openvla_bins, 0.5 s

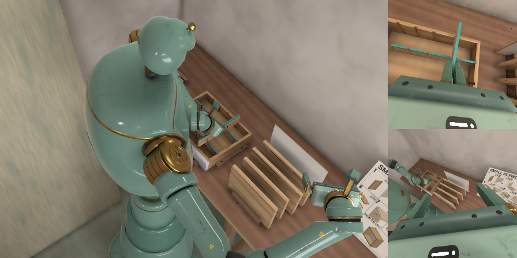R 367 141 1162, 11 -32 94, 99 16 -6, 110. L 122 -8 1851, 51 11 85, 62 64 -46, 5. Base. Camera 1566, 4 -60 -80

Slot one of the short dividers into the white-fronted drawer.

128 128 128 128 128 128 255 128 132 136 128 128 128 1 128 128 128
